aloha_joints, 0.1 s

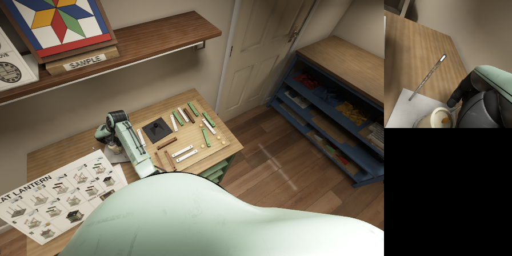R joints -16 24 79 26 -77 -45, 644 264 103, 0 -1 -100, 48 88 -1, 40, tips 20 15 149, 19 97 150, 8 52 89, -13 48 79. Torso joints 781. Base. Camera 97 -23 898, 52 -18 -83, -33 -95 0
[-0.278, 0.425, 1.383, 0.446, -1.348, -0.791, 0.35, 0.020, 0.015, 0.149, 0.019, 0.097, 0.150, 0.008, 0.052, 0.089, -0.013, 0.048, 0.079, 0.781, 0.000, 0.000, 0.000]

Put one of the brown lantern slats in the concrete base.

[-0.278, 0.441, 1.453, 0.439, -1.429, -0.752, 0.35, 0.020, 0.015, 0.149, 0.019, 0.097, 0.150, 0.008, 0.052, 0.089, -0.013, 0.049, 0.080, 0.781, 0.000, 0.000, 0.000]
